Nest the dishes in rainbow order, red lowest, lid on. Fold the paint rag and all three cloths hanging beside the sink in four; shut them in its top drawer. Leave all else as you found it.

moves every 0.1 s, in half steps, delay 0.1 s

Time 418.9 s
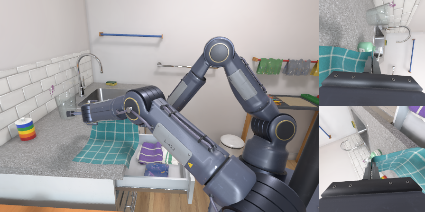C523 R471598456436532570498590457002e550514404 L419598458472540587502409542002e491545359

hold
R502498499
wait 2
R502500492 L500500492
R502502484498500499500 L501502484498502499500
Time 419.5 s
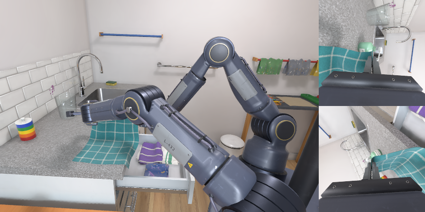C523 R470598455436532570498590457002e550514404 L419598457472540587502409542002e491544359

R500506471496500501500 L500506471496502501500
R499510460494500500500 L501510461494500500500
R499514452494500500500 L499512454492500500500
R500514450492500500500 L500514450492500500500
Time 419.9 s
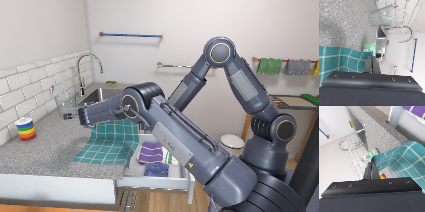C523 R470600449436534569498589455002e549514402 L419600451473543586502411545002e491542357

R499514452491500502500 L500516450491500502500
R499516454491500502500 L499516452491500502500
R499518454492500500500 L499518454492500500500
R499518454492500500500 L498520456492500500500
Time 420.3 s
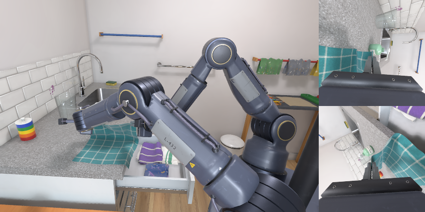C523 R470604439436538567498586449002e548514398 L418604441472548583502414551002e490537352

R499522454492498500500 L499522454491500502500
R498524456492500500500 L500522454491500502500
R499524458491500502500 L499526458492500500500
R500526456491500502500 L499528460490500499500
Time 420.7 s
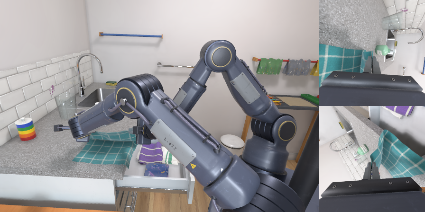C523 R469609429436542565498583444002e546516394 L417609431472553580503417556002e489534349

R501528461492500500500 L501530461490500499500
R498532462492500500500 L500532463491500502500
R498532464491500502500 L498534464491500502500
R500536465491500502500 L500536465490500499500
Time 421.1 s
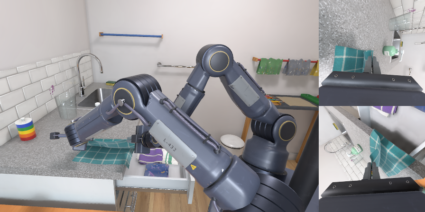C523 R468614422436545562498580440002e543519391 L417615424472557577503420560002e488534347

R501536467489500501500e481522501 L501536467490500499500
R501538469490500499500 L501538469491500502500
R500536471492500500500 L500538471491500502500
R500536471492498500500 L501534473492500500500
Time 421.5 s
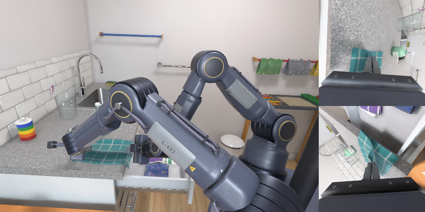C523 R468624414436549559497575434002e539523390 L416624416472563572503425566002e486536346

R502528478494498500500 L502526480494500500500
R502520486496500501500 L502520486496500501500
R502512492 L502512492
R501502496498500501500
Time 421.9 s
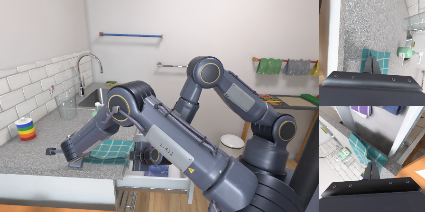C523 R468629409436552556497572431002e536527388 L416630412472566570503428569002e485538346

R502498501
hold
hold
hold
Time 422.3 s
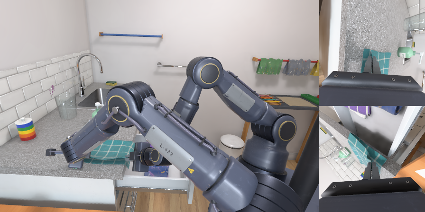C523 R468630409435552556497572430002e536528388 L416630412472566570503428569002e485538346

hold
L504498501
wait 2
L502498501
hold
R502498499500500500507 L502496499500500500507
R503496497 L503494497
R504492495500500500513 L503492497500500500513
R504490493 L502490494
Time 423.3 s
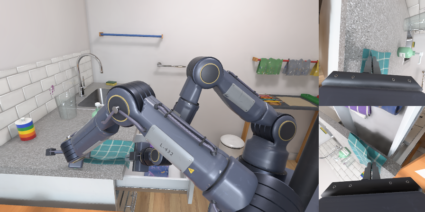C523 R468629409435552556497572431008e536528388 L416630412472566570503428569002e485538346

R503488488 L503488488
R505488481 L502488480
R510486474 L501486473
R512486472 L501484473
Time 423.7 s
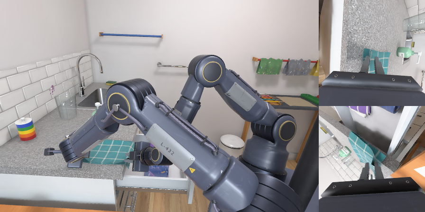C523 R468627406435552556497572430015e537526386 L416628410472566570503428569015e485536344

R512482474500500500505 L501480475500500500506
R510476480 L502474478
R509464482500500500515 L504464480500500500509
R509450482 L502448484
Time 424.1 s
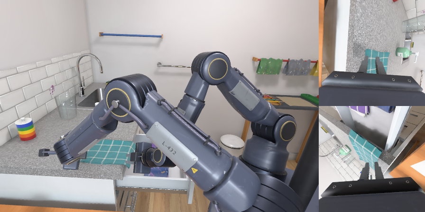C523 R470624401435552556497572430015e539523384 L416625405472566570502428569021e486532341

R509440484500500500508 L502442486499500502507
R510442486 L502442486
R510452488500500500503 L503452488498500499503
R507466491 L501466490
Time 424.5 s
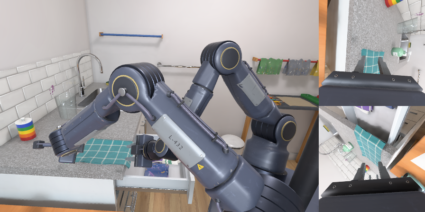C523 R471613397435552556498572430037e546515384 L416613401471566570503428569037e490525338

R504478495 L501478496
hold
hold
hold
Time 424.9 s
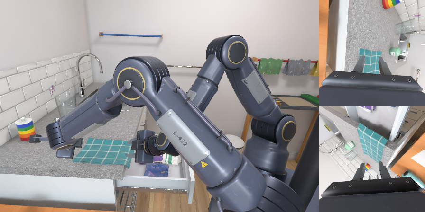C523 R472608396436552556498572430040e549513384 L415608399472566569503428570040e492522338

hold
hold
R504498501
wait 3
B500497503
B500489508
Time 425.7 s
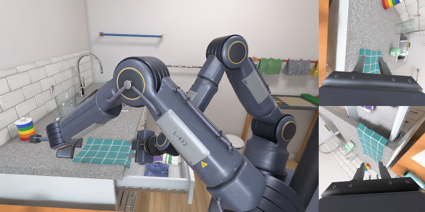C523 R472608396435552556498572430040e549513384 L415608399472566569502428570040e492522338

B499479515
B499469521
B500461528
B500453534
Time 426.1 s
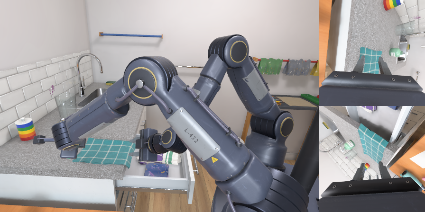C523 R475608398433552553501572430040e552512390 L418608399468566568499428570040e497522340

B500447538
B500441542
B501437545
B501432549
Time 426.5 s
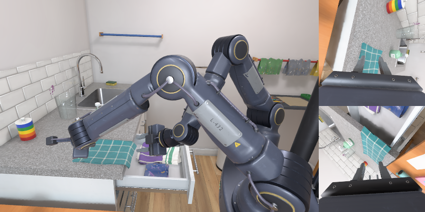C523 R481608404427552544509572431040e559513404 L425608398461566564491428569040e509522349

B501431550
B501430550
B501431550
B501431550
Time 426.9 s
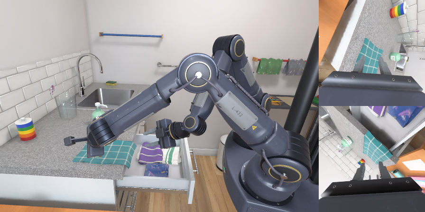C523 R488608413421552533519572433040e565513424 L434608398452566557481428567040e524523362

B500436546
B500439544
B500445539
B500451535
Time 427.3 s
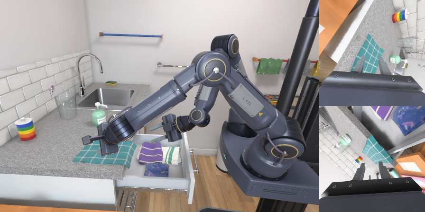C523 R494608422417552522528572436040e568513443 L441608400444566550472428564040e536523376

B500459529
B500468523
B499477517
L503498497 B499486510
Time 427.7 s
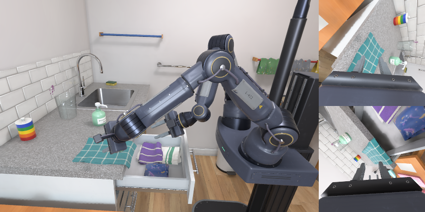C523 R496608428416552515533572439040e568513456 L446608402440566545467428561040e543522387

hold
hold
hold
hold
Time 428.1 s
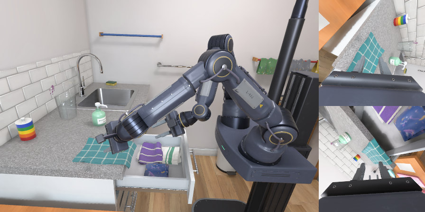C523 R497608428416552514534572439040e569513459 L447608401440566544466428561040e544522389

hold
R501500504502498501500 L510498503502496501500
R500502508506494502503 L518500503506492502503
R498504514510488503500 L529502502509488505500
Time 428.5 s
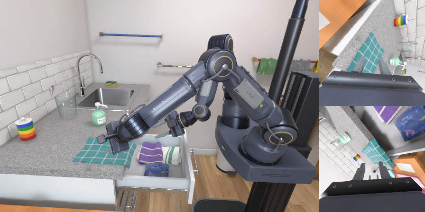C523 R496608429415552514535573441040e569513459 L448608402439566544465427559040e544522388

R496506520512484503505 L539504501511484505505
R495508526515480504500 L553508503515478504500
R494510529519476505508 L563510505517474505504
R491512531521474506500 L565512504519474505500
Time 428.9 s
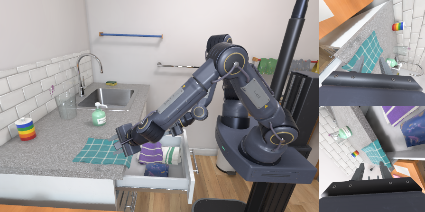C523 R495610433413548508539579453048e568513460 L457610402431559541460421546049e549517382

R491512531521472506503 L567512505519472505500e515484515
R494512529521472506500 L565510504519472507500e509486534
R493512531521474506503 L566510502519470507505
R494516529521474506500 L565514500521470508500
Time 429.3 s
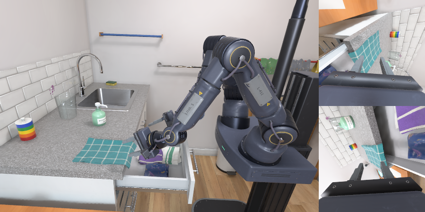C523 R493613439410544497543587475054e565514462 L471612403420550534457414526054e553513384

R492520527521476508500 L561518499521472508500
R490526520516482511500 L549524502516478511500
R490530512511488512500 L535528502511484513500
R491536508508492515500 L522534502508490515500
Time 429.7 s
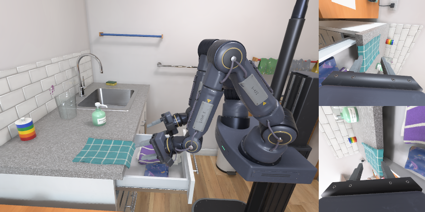C523 R491618444409539489540592494054e559518463 L482617403412541524460409507054e550515389

R491538504506494516503 L516540502506492516503
R489544501503498518500 L509544505503496518500
R490546499501500519500 L502546507503498518500
R492546498501500519500 L500548506501500519500
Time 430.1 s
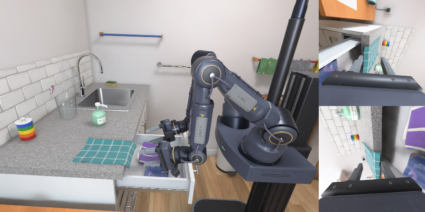C523 R488627444405528487529596499057e552530457 L485626403407529521471404502056e539528393

R492540498499500516500 L501544504501500519500
R494532498501500513500e479556488 L501532504501500513500
R498520499502500509500 L501520504500500508500
R502508501 L503508503
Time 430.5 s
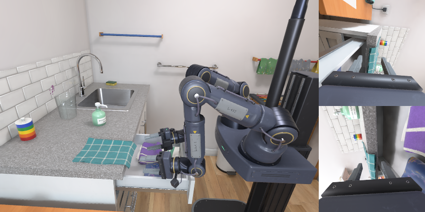C523 R486635443402518487518598499057e546545451 L484634404404519521481402501057e531545395

R502502501
hold
hold
R494500500499500502500 L491500504501500502500
R482502499499500504500 L482502505501500504500
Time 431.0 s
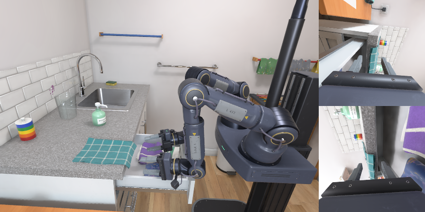C523 R486636443402517487517598499057e546547451 L485635404404518521482402501057e530548395

R468506497500500506500 L468506510500500506500
R460506495500500508500 L461508512500500508500
R464506496500500508500 L464506510500500508500
R470502498500500506500 L471502508500500506500
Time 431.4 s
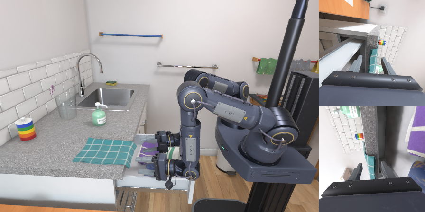C523 R480637442402513487513599499057e544551451 L478637406403513521487401501057e529551396

R476500497 L477500508
R478498498 L479498507
R480496498 L479496507
R480496498 L479494507
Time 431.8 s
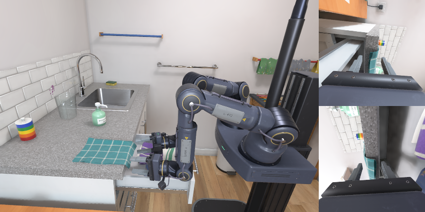C523 R474637442401510487510599499057e543554451 L472637407403510521490401500057e528553397

R482494499 L482494505
R485494500 L486494504
R494492500 L495494503
R500490500 L499490502
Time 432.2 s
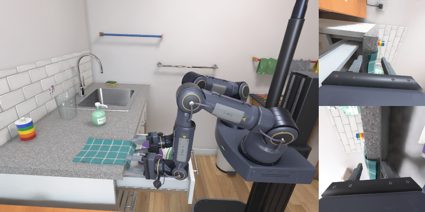C523 R469637441401510487510599499057e542554452 L468637408403510521490401500057e528552397

R502490501 L502490501
R502490501 L502490501
R504492501 L504490501
R506492502500500500497 L506490502500500500497
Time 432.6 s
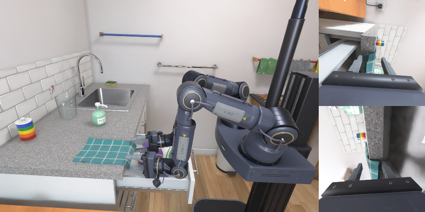C523 R469635441401510487510599499057e543552452 L467635408403510521489401500057e529551397

R508492500 L508492500
R508492500 L508494500
R508492500 L508494500
R508492500500500500497 L508492500500500500497
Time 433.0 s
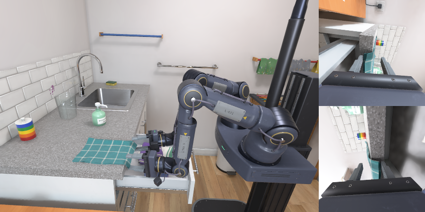C523 R470634441401510487511599499054e543551452 L468634408403511521489401500054e529549397

R508492500 L508492500
R508492502500500500497 L508492500500500500497
R508492502 L506490502
R506490502499500502496 L506490502499500502496
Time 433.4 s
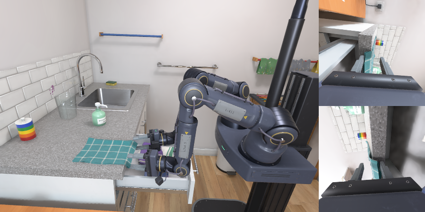C523 R471632441401511487511599500048e544549452 L470632408403511521489401500048e530548397

R504490501 L506490502
R504490501500500500500 L504490501
hold
hold
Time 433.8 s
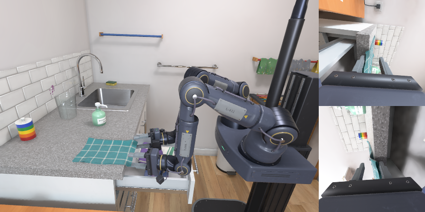C523 R472631441401510487510599499044e545548452 L470631408403510521490401500044e530546397

hold
R502494501 L502494501
R502488501500500500497 L504490501500500500497
R504486501 L504486501
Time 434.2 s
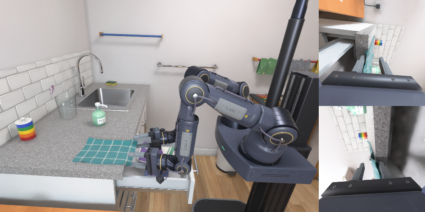C523 R472630441401510487511599499044e545547452 L470630408403510521490401500044e530546397

R504488501500500500495 L502486501500500500496
R499488502 L499488502
R498490501 L499492502
R498494501 L498494501
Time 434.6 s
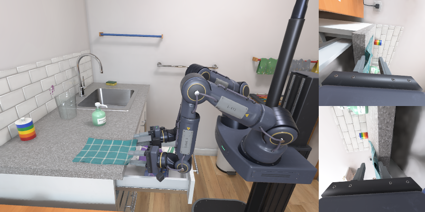C523 R472628441401511487511599500039e546545452 L470628408403510521490401500040e531544397

R496496501500500500497 L496494501500500500496
R493496502 L494496500
R493496502 L493498502
R493498502 L493498502
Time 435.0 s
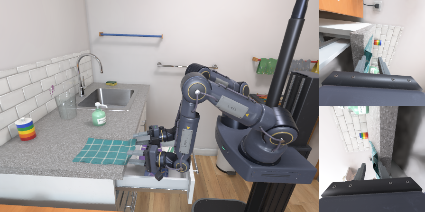C523 R471627441401511487511599500036e546544453 L469627408403510521490401500036e532543397

R494498500 L493496502
hold
R502498501499500502497
hold
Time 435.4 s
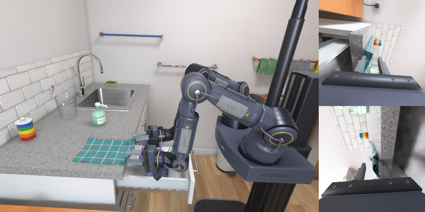C523 R469627441401510487511599500036e545545453 L468627408403510521490401500036e532543397

hold
hold
hold
hold
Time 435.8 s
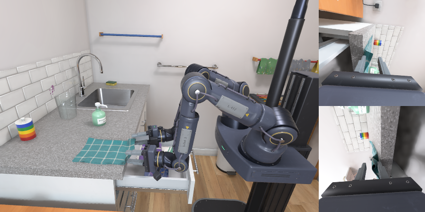C523 R469627441401510487510599499033e545545453 L468627408403510521489401500036e532543397

hold
R501498502500500500495 L504502501
R501500502 L506504502
R502504501500500500495 L506504500
R502508501 L506506500
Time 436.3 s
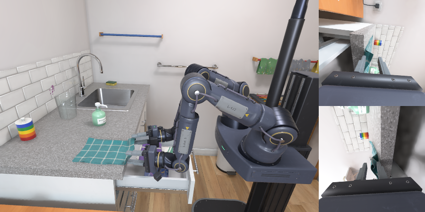C523 R469627441401510487510599500023e545545453 L468628408403510521490401500036e532543397

R502508501500500500495 L506506500
R504508501 L506506502
R504508501500500500495 L506504502
R504508501 L504504501
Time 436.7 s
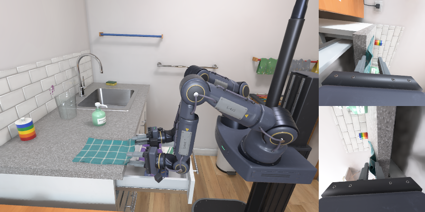C523 R469629441401510487510599500013e545547452 L469629408403510521489401500036e531545397

R502504501500500500496 L504504501
L504504501
R501498502500500500497 L504504501
L504504501
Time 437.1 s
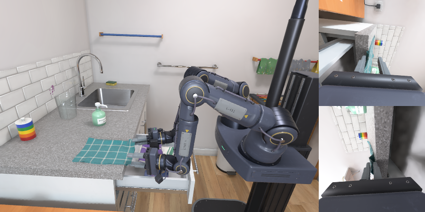C523 R469630441401510487510599500003e544548452 L469630408403510521489401500036e530546397

R501498502500500500497
L501500502
hold
R504498501500500500505
hold
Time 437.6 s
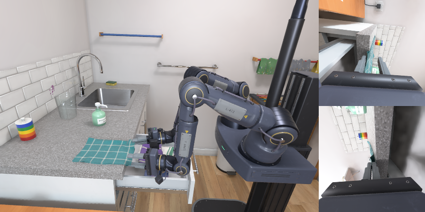C523 R469630441401510487510599500003e544548452 L469631408403510521489401500036e530547397

L506496500
L511494499
L511494499
L510494501
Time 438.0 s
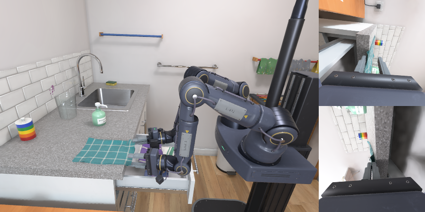C523 R469630441401510487511599500003e544548452 L470631407403510521490401500036e530546397

L508494500
L506496500
L499498502
L493500502500500500497
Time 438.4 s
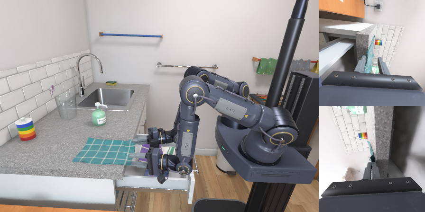C523 R469630441401510487511599500003e544548452 L472630407403510521489401500036e531546397

L489500503
L488500505
L488498505
L491498504
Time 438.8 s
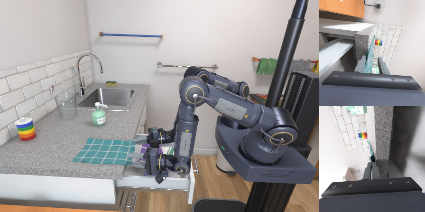C523 R469630441401510487511599500003e544548452 L469630408403510521489401500033e530546397

hold
hold
L502498501
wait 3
L504502501500500500506
